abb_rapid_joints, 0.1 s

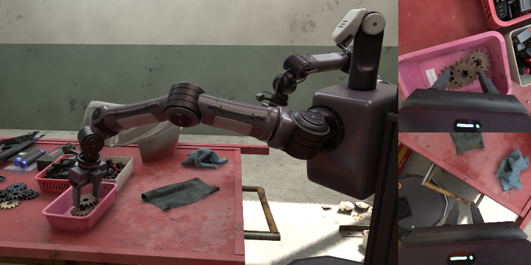R joints 119 36 -97 123 -70 17 101, 404 -31 164, 14 26 -96, 98 -16 10, 28. L joints -66 134 26 48 -49 36 122, 600 589 45, 21 7 -98, 34 -94 0, 68. Torso joints 365. Camera -409 958 587, 73 -61 -30, -64 -77 0
T_ROB_R: MoveAbsJ [119.4,36.2,-96.7,122.8,-70.1,17.4,100.7], vmax, fine, tool0;
T_ROB_R: g_MoveTo 27.8;
T_ROB_L: MoveAbsJ [-65.7,133.6,25.8,48.5,-48.6,36.1,122.1], vmax, fine, tool0;
T_ROB_L: g_MoveTo 68.1;
Set_torso [364.7];

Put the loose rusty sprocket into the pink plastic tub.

T_ROB_L: MoveAbsJ [-66.0,133.7,25.8,48.2,-48.5,36.3,122.1], vmax, fine, tool0;
T_ROB_L: g_MoveTo 84.1;
